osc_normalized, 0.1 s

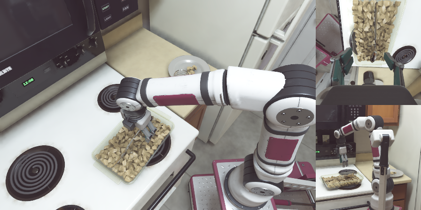R 695 -170 1109, -1 -14 -99, 80 -60 8, 84. Camera 649 207 1780, -3 -58 -81, -100 5 0

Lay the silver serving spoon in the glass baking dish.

[-0.006, 0.005, 0.026, 0.000, 0.000, 0.000, -0.40]
